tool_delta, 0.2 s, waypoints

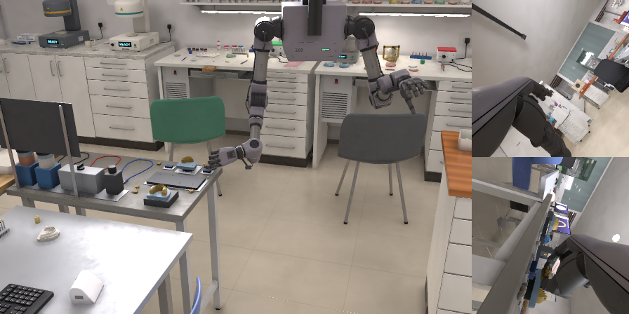R -152 920 2007, -89 33 30, -38 -20 -90, 8, tips 14 30 124, 22 62 126, 5 43 69, -11 40 61, -27 38 56. L 654 582 1774, 14 57 -81, 28 76 59, 96, tips 15 12 123, 26 -105 124, 5 -106 125, -16 -106 122, -40 -102 103. Base. Camera 958, -1 40 91, 100 3 0

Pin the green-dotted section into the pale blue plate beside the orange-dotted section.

R498501500500500500492t501506498i499493499m500500499r500500500l500501499 L500500500i500500500m500500500 B500500500
